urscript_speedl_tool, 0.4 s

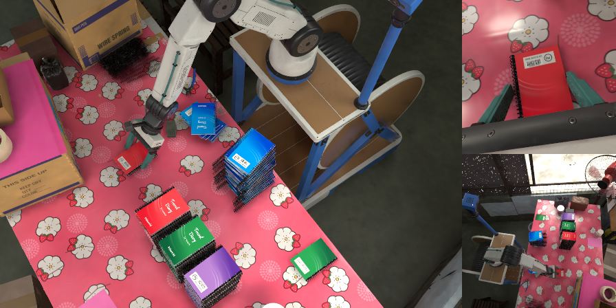R -298 1530 757, -46 80 -39, -65 1 76, 86. Camera 1546, 1 89 45, 100 -2 0

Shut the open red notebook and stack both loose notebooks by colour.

speedl(in_tool([0.028, -0.001, -0.035, 0.00, 0.00, 0.00]), a=5)
rq_move(79)
